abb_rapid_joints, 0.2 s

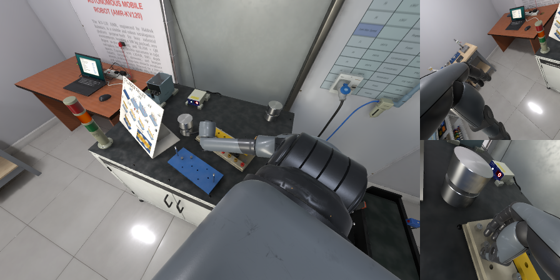R joints 4 51 -32 84 6 -55 86, 530 -469 44, 2 -2 -100, 70 -72 3, 20, tips 16 29 124, 25 65 125, 6 66 124, -13 40 67. L joints -1 93 49 120 98 -98 32, 429 392 634, 0 0 -100, -100 0 0, 96, tips 17 13 122, 29 -106 123, 6 -107 125, -18 -107 121. Torso joints 885. Base. Head -47 51. Camera 102 -56 755, 43 -46 -78, -73 -68 0
T_ROB_R: MoveAbsJ [4.4,50.7,-32.4,84.2,6.3,-54.8,86.1], vmax, fine, tool0;
T_ROB_R: g_MoveTo 20.3;
T_ROB_R: Set_thumb [16.5,28.6,123.8];
T_ROB_R: Set_index [25.1,64.5,125.1];
T_ROB_R: Set_middle [5.6,66.1,124.4];
T_ROB_R: Set_ring [-13.1,40.2,66.7];
T_ROB_L: MoveAbsJ [-0.7,93.1,48.5,119.6,97.7,-98.1,32.2], vmax, fine, tool0;
T_ROB_L: g_MoveTo 96.0;
T_ROB_L: Set_thumb [16.9,12.7,121.9];
T_ROB_L: Set_index [29.1,-106.0,123.5];
T_ROB_L: Set_middle [5.6,-106.9,124.6];
T_ROB_L: Set_ring [-18.0,-107.0,121.0];
Set_torso [885.5];
Set_base [0.0,0.0,0.0];
Set_head [-47.0,51.0];

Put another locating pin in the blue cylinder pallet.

T_ROB_R: MoveAbsJ [4.7,49.9,-32.8,82.7,5.4,-53.9,86.4], vmax, fine, tool0;
T_ROB_R: g_MoveTo 11.0;
T_ROB_R: Set_thumb [16.4,32.5,123.8];
T_ROB_R: Set_index [24.1,57.5,125.1];
T_ROB_R: Set_middle [5.6,61.1,124.4];
T_ROB_R: Set_ring [-13.3,40.3,66.0];
Set_head [-47.0,50.9];
